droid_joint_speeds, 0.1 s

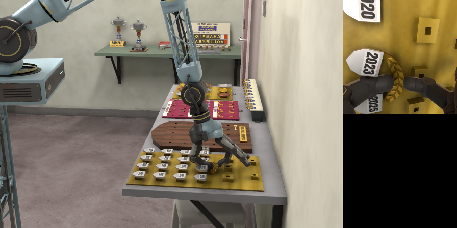R joints -1 54 -3 113 14 -4 -4, 715 -30 14, 28 -6 -96, 94 -18 29, 14, tips 0 -21 158, 30 105 172, 0 16 159, -30 106 170. Torso joints 587. Base. Camera 469 -1408 651, 6 95 -30, 100 -7 0

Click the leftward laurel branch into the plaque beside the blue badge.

[0.00, 0.00, 0.00, 0.00, 0.00, 0.00, 0.00, 0.88, 0.000, 0.000, 0.000, 0.000, 0.000, 0.000, 0.000, 0.000, 0.000, 0.000, 0.000, 0.000, 0.000, 0.000, 0.000, 0.00]
